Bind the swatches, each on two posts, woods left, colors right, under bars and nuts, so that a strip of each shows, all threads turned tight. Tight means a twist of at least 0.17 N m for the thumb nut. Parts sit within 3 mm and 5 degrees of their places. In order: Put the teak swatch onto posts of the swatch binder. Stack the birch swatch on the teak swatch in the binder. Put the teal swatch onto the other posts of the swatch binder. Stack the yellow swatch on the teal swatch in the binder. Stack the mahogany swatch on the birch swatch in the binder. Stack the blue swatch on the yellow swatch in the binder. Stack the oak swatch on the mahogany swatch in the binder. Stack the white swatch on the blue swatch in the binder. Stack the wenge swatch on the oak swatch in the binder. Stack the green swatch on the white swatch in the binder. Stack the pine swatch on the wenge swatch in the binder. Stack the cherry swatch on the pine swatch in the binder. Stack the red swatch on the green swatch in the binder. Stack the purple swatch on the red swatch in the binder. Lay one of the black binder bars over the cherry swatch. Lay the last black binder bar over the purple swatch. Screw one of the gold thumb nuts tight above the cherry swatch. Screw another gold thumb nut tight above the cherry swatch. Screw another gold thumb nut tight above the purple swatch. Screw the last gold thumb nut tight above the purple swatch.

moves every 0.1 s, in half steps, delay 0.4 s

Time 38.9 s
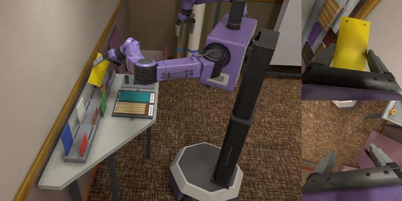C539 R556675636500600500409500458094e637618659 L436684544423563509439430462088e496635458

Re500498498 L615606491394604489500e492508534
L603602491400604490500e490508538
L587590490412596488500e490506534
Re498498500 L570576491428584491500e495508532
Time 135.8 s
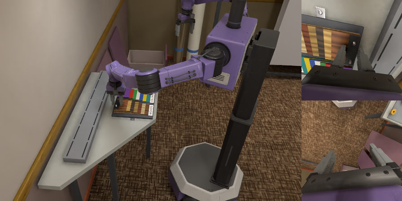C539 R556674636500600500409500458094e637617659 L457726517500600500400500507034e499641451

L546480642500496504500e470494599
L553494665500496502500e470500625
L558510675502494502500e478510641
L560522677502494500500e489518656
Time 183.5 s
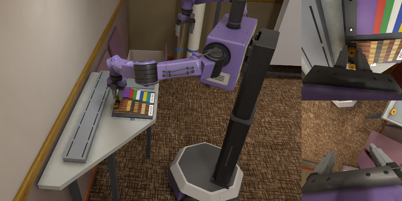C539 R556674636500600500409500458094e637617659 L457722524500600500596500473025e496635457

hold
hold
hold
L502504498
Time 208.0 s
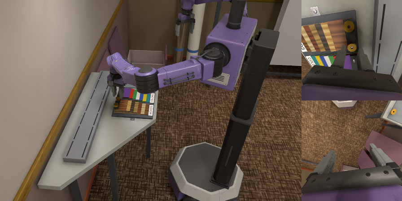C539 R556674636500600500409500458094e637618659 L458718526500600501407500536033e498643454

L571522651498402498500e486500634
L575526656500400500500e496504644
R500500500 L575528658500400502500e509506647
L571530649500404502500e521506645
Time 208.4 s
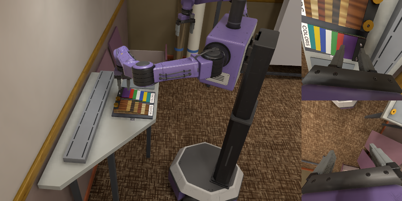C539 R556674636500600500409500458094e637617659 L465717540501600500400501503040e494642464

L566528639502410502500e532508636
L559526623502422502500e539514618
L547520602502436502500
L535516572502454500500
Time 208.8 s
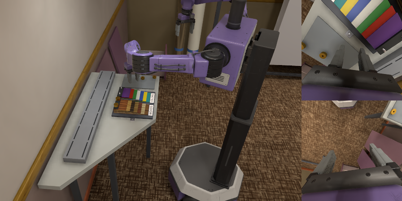C539 R556674636500600500409500458094e637618659 L478722569501600499418501443040e493642488

L518508539
L507502514502490500500
L500500502
hold
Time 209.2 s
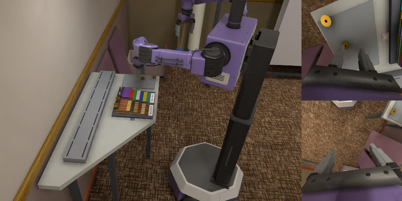C539 R556674636500600500409500458094e637617659 L487726589500600499450500414040e498644509

hold
hold
hold
hold
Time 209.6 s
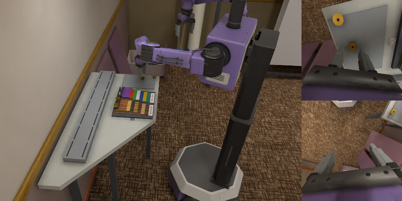C539 R556674636500600500409500458094e637617659 L489727593500600500457500410040e501644514

L500502498
hold
hold
L500500500
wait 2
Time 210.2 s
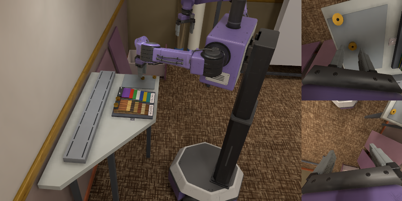C539 R556674636500600500409500458094e637617659 L489727593500600500456500410040e501644514

L504512498
L506524496
L506534494
L504532496
L502524498
L500514500
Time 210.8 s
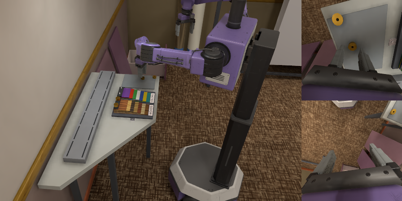C539 R556674636500600500409500458094e637617659 L489728593500600500456500410040e501645514

hold
hold
hold
L500500500500500500479
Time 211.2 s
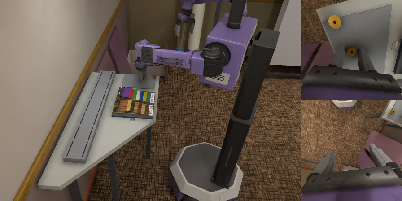C539 R556674636500600500409500458094e637617659 L490733592500600500456500410040e501647515

hold
hold
hold
hold
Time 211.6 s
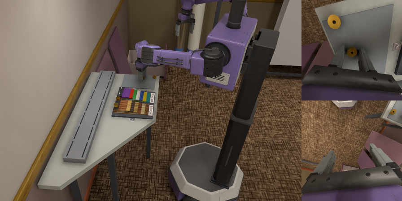C539 R556674636500600500409500458094e637617659 L490734592500600500456500410040e501647515

L500500498500500500492
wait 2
L500500500
hold
L500498500
L500488500e498500498
L498474496500498500500e492490490
L489460479500482500500e483476475
L474454457500462502500e474460457
L457450428500438502500e465454428
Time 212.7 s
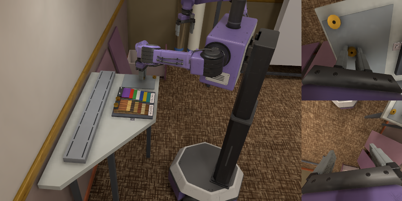C539 R556674636500600500409500458094e637617659 L490734592500600500456500410025e501647515

L442452405500418502500
L429454383502398500500
L422458368502384500500e473444389
L416464360502376500500e481452383
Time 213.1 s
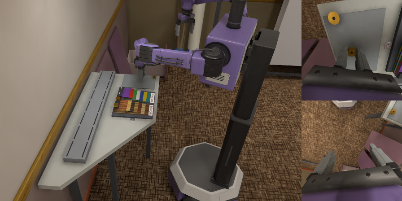C539 R556674636500600500409499458094e637617659 L487727588500600500468500405025e499644511

L418474358500374498500e491458389
L422484362500380498500e499468398
L428494373500388498500e504476410
L441504391500404498500e505488428
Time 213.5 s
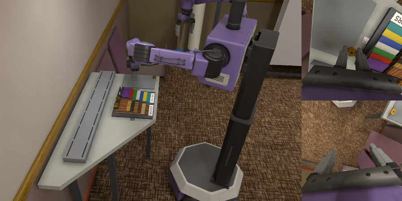C539 R556674636500600500409500458094e637618659 L476720569498600501525501403025e494635495

L454512414500422498500e504496450
L472512445500450498500
hold
hold
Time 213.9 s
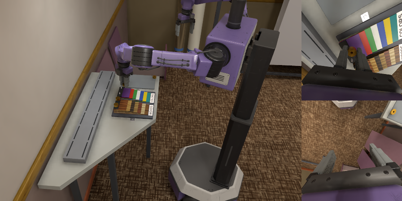C539 R556674636500600500409500458094e637617659 L463717546499600501581501441025e493629477

hold
hold
hold
L498502500
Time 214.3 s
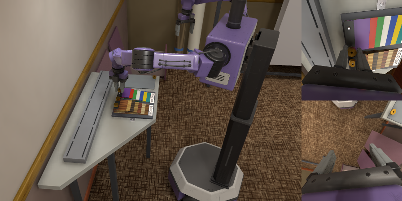C539 R556674636500600500409500458094e637617659 L459719537500600501594500467025e494628470

L498506500
L496510502
L498512502
L500512500
L500512500
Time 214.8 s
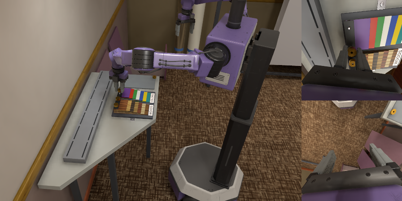C539 R556674636500600500409500458094e637617659 L458719537500600500594500467025e494628470

L500512500
L500512500
L500510500
hold
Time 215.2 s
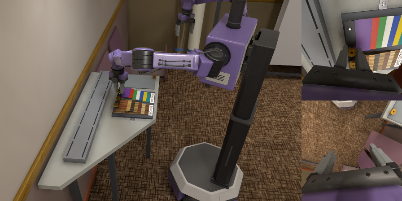C539 R556674636500600500409500458094e637617659 L458721537500600500594500467025e493629471

hold
hold
L498500500
hold
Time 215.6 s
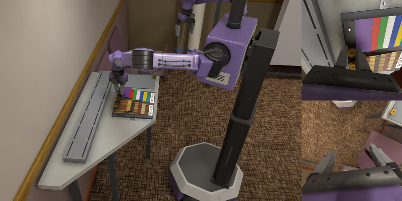C539 R556674636500600500409500458094e637617659 L458723537500600500594500467025e493630471

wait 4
L500500500500532500490
L500500500500566500500
L500502500500604500500e501518488
L500502500500626500500
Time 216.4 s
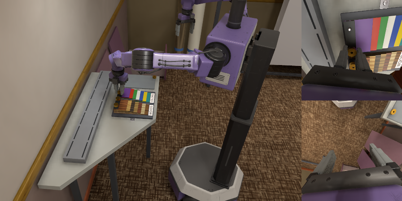C539 R556674636500600500409500458094e637617659 L458723537500600500594500467025e493630471

L498502500500640500500e501528486
L498502500500646500500
L500502502500646500500e500526490
L500502502500648502500
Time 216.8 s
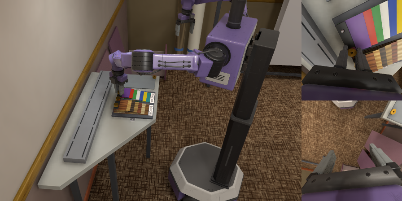C539 R556674636500600500409500458094e637617659 L458723537500600500574500433024e493631470

L500502502500648502500e500524490
L500502502500648500500
L500502502500646500500e502524494
L500502502500646500500
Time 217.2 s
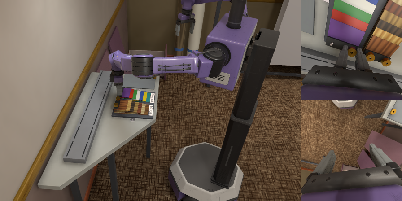C539 R556674636500600500409500458094e637617659 L458723537500600500500500400024e493635469

L500502500500646500500e502526492
L500502500500648500500
L500502500500648502500
L500502500500648502500e502518494
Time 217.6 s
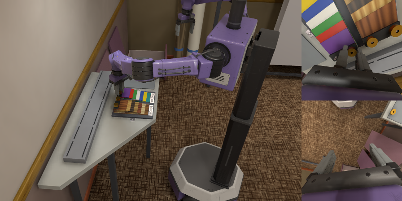C539 R556674636500600500409500458094e637618659 L458723538500600500425500434024e493638467

L500502500500648502500
L500502500500648500500e504522492
L500502500500646502500
L500502500500646502500e504522492
